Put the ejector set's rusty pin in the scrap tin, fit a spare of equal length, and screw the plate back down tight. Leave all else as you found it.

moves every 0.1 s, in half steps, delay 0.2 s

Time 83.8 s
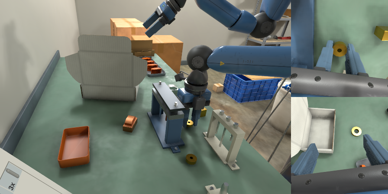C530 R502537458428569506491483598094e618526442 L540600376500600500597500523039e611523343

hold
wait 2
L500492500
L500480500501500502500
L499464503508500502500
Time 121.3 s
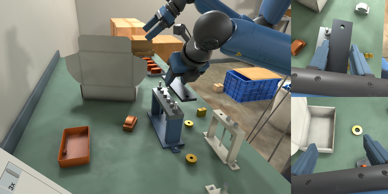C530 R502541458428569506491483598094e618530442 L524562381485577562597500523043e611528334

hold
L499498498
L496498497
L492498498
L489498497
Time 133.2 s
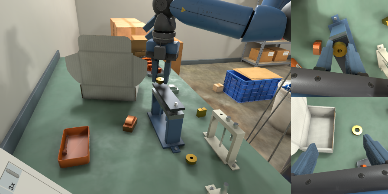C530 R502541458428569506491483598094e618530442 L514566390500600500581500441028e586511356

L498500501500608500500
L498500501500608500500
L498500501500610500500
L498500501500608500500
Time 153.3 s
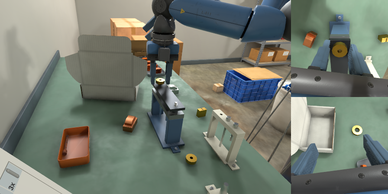C530 R502541458428569506491483598094e618530442 L514567390500600500597500525039e586511356

L500500500500420500500
L500500500500448500500
L500500500500476500500
L500500500500492500500
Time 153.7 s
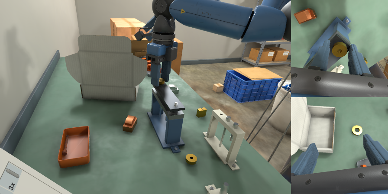C530 R502541458428569506491483598094e618530442 L514567390500600500565500576031e586511356

hold
hold
L500500500500500500493
L500500500500500500504
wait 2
L500500500500546500500
L500500500500592500500
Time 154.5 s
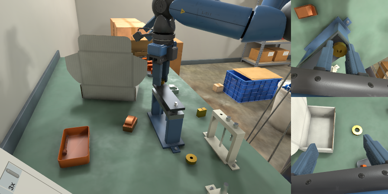C530 R502541458428569506491483598094e618530442 L514567390500600500563500578028e586511356

L500500500500606500500
L499500498500606500500
L499500498500608500500
L499500498500608500500
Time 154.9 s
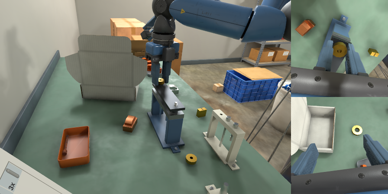C530 R502541458428569506491483598094e618530442 L514567390500600500597500525028e586511356

L499500498500608500500
L499500498500608500500
L499500498500608500500
L499500498500606500500
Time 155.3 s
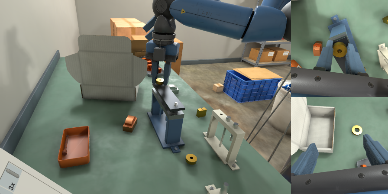C530 R502541458428569506491483598094e618530442 L514567390500600500585500447028e586511356

L497500499500606500500
L497500499500608500500
L497500499500608500500
L497500499500608500500
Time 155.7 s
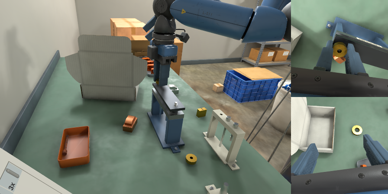C530 R503541458428569506491483598094e618530442 L514567390500600500519500402028e586512356

L498500501500606500500
L498500501500606500500
L498500501500608500500
L498500501500608500500
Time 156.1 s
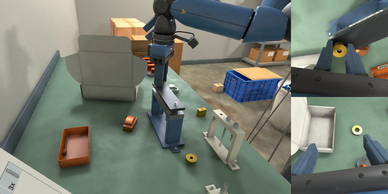C530 R502541458428569506491483598094e618530442 L514567390499600500442500418028e586512356

L498500501500608500500
L498500501499608498500
L498500501499608498500
L498500501500606500500
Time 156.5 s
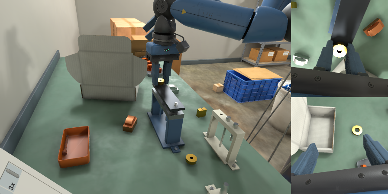C530 R502541458428569506491483598094e618530442 L514567390500600500401500487028e586512356

L500500500500608500500
L500500500500608500500
L500500500500606500500
L500500500500606500500
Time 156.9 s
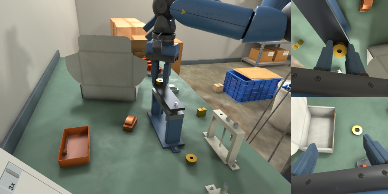C530 R502541458428569506491483598094e618530442 L514567390500600500422500563028e586512356

L500500500499608498500
L500500500499604498511
L500500500500580500500
L500500500500552500500
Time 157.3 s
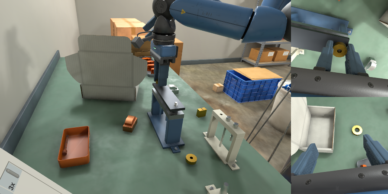C530 R502541458428569506491483598094e618530442 L514568390500600500492500600028e586511356

L500500500500526500500
hold
hold
hold
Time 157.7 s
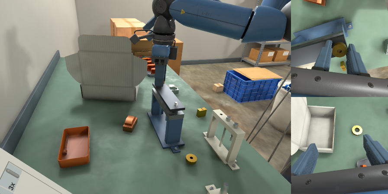C530 R502541458428569506491483598094e618530442 L514568390500600500526500597039e586511356

hold
L500498500500458500500
L500498500500416500500
L500498500500402500500
L500500500500400500500
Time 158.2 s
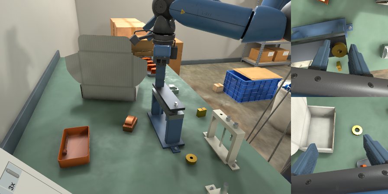C530 R502541458428569506491483598094e618530442 L514568390500600500485500599039e586511356

L500500500500400500500
L502500499500402500500
L502498499500402500500
L500498500500400500500
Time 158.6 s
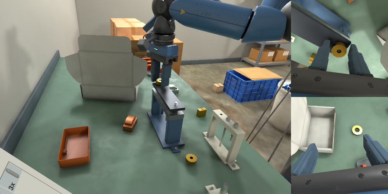C530 R502541458428569506491483598094e618530442 L514568390500600500428500569039e586511356

L500500500500400500500
L500500500500400500500
L500500500500402500500
L500498500500402500500
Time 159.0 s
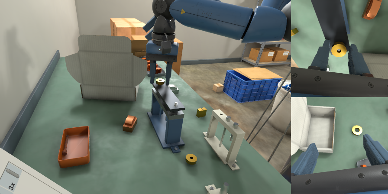C530 R502541458428569506491483598094e618530442 L514568390500600500400500501039e586511356

L503498501500402500500
L503498501500400500500
L500500500500400500500
L500500500500406500500
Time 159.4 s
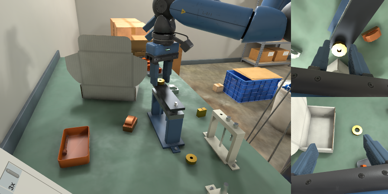C530 R502541458428569506491483598094e618530442 L514567390500600500427500432039e586512356

L500500500500426500500
L500500500500450500500
L500500500500474500500
hold
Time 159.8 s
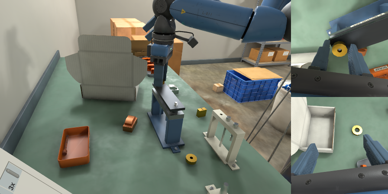C530 R502541458428569506491483598094e618530442 L514567390500600500474500403039e586511356

hold
L500498500500500500461
hold
hold
hold
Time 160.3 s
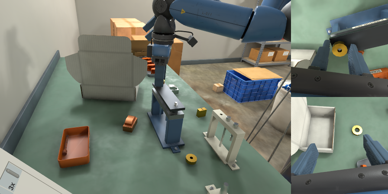C530 R502541458428569506491483598094e618530442 L514567390500600500478500402037e586511356

hold
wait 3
L502500499500542500500
L502500499500584500500
L502500499500598500500
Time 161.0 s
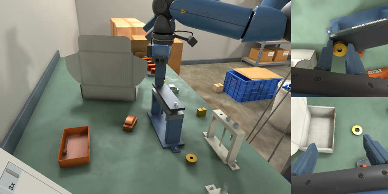C530 R502541458428569506491483598094e618530442 L514567390500600500466500406028e586511356

L502500499500600500500
L502500499500600500500
L500500500500600500500
L499500498500598500500
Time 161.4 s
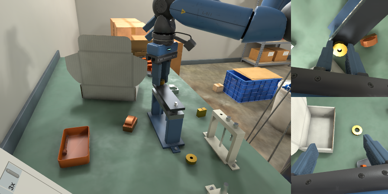C530 R502541458428569506491483598094e618530442 L514567390500600500415500447028e586512356

L499500498500600500500
L499500498500600500500
L499500498500598500500
L499500498500586500500
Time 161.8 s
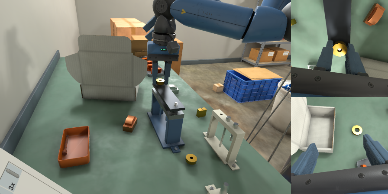C530 R503541458428569506491483598094e618530442 L514567390500600500402500519028e586512356

L499500498500572500500
L499500498499552498500
L497500499500536500500
L497500499500530500500
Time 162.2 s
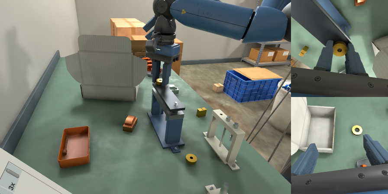C530 R502541458428569506491483598094e618530442 L514567390500600500432500573028e586511356

L497500499500530500500
L500500500500530500500
L500500500500530500500
L501500502500528500500
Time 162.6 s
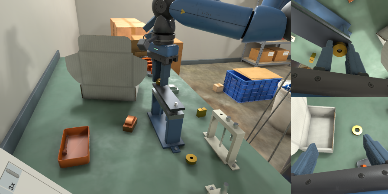C530 R502541458428569506491483598094e618530442 L514567390500600500446500584029e586511356

L501500502500528500500
L500500500500528500500
L500500500500526500510
L500500500500516500500
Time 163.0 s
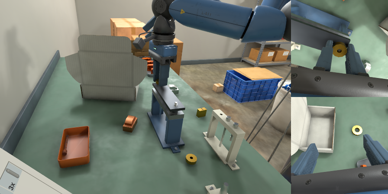C530 R502541458428569506491483598094e618530442 L514567390501600500465500594029e586511356

hold
hold
hold
hold
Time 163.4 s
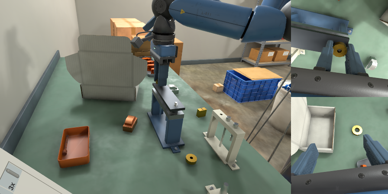C530 R502541458428569506491483598094e618530442 L514568390501600500474500596039e586511356

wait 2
L500490500
L503480496500498500500
L507474480500484500500
L516474462500466500500
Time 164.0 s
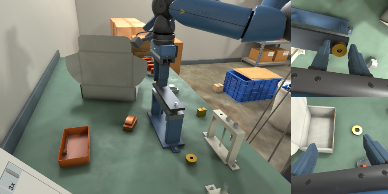C530 R502541458428569506491483598094e618530442 L514566390501600500474500596039e586511356

L524482439500444500500
L530492420500426500500
L534500407500416500500
L536502403500414500500
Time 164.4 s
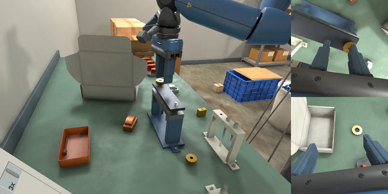C530 R502541458428569506491483598094e618530442 L518562380500600500444500583039e592517349

L535502406499414498500
L535502408499414498500
L533506414499414498500
L530516420497416499500
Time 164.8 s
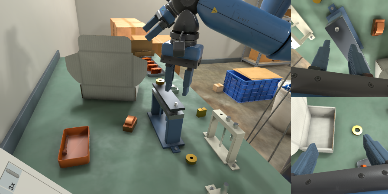C530 R502541458428569506491483598094e618530442 L525562359500600501405500532039e601524339

L525540437498414501500
L517564452500412500503
L513582466499412498500
L508590477500416500505
